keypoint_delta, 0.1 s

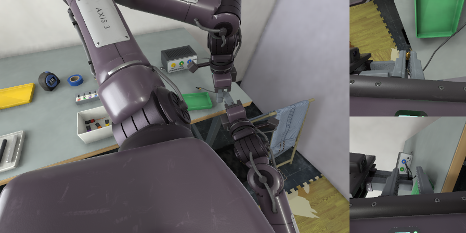R 188 401 384, -7 11 99, 38 92 -8, 30. L 163 407 396, 18 98 -7, 5 6 100, 7. Camera 484, 0 80 61, 100 0 0

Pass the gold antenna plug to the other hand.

R501497477498495500502503500 L499500506500500497499501506
